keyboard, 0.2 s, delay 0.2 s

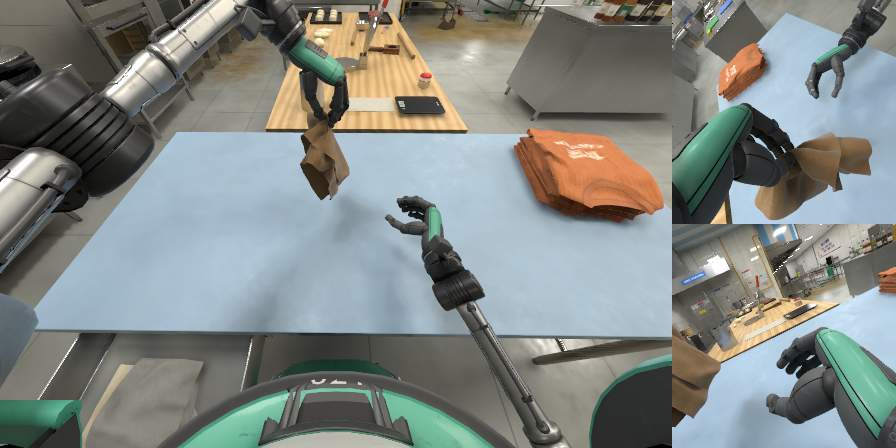R 147 411 354, -63 38 68, 63 -27 73, 35, tips 15 22 125, 21 71 126, 4 72 125, -12 72 122, -28 74 110. L -21 246 469, 0 100 0, -99 0 13, 1, tips 16 -43 123, 21 -59 125, 4 -57 125, -13 -53 122, -28 -54 109. Base. Head 0 48. Camera 1334, 0 80 61, 100 0 0

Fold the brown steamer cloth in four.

R> a10 f2 w1 k1 e1 j4 x1 L> a1 r5 w3 x1
